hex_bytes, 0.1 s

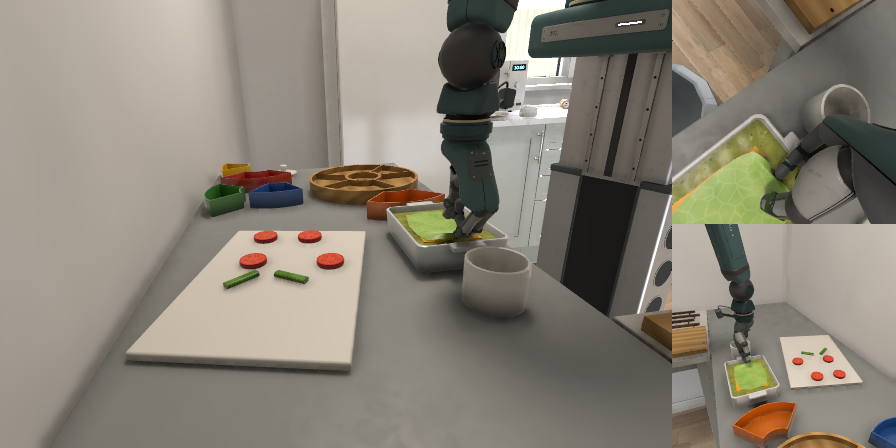R 174 217 558, -17 80 58, 23 60 -76, 10, tips 15 29 125, 15 65 126, 6 44 74. Base. Camera 283, -2 36 93, 100 4 0

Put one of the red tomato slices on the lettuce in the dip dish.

7FC8197CB8007EE7E9E50800800800800800800800800800800800800
